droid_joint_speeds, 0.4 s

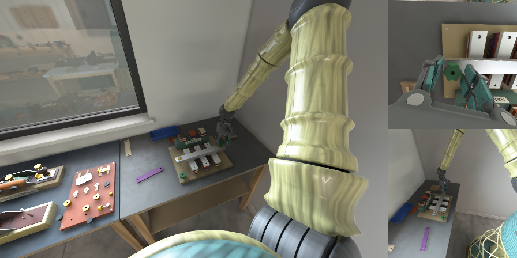R joints 145 37 -17 113 -41 -26 29, 570 -558 112, 0 0 -100, 46 89 0, 50. Torso joints 776. Base. Camera 121 -49 758, 65 -43 -63, -55 -83 0

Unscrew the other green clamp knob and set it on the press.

[-0.13, -0.32, -0.18, 0.01, 0.93, 0.18, 1.46, 0.55, -0.001, 0.000, 0.000, 0.000]
